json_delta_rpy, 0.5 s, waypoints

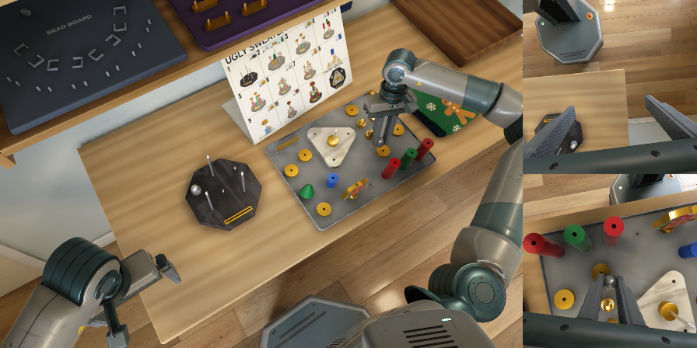R 491 -455 64, -24 10 -97, 39 92 -1, 22. L 406 297 312, 0 0 -100, 0 100 0, 128. Base. Camera 204 151 1054, 36 -22 -91, -55 -84 -1

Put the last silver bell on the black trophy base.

{"right": {"position": {"x": 83.9, "y": 194.1, "z": 10.7}, "rotation": {"roll": 0.4, "pitch": 0.0, "yaw": -3.8}, "grip": 0.00}, "left": {"position": {"x": -0.6, "y": 0.5, "z": 0.3}, "rotation": {"roll": -0.1, "pitch": 0.0, "yaw": 0.0}}, "base": {"forward": -0.1, "left": -0.2, "turn_left": 0.0}}
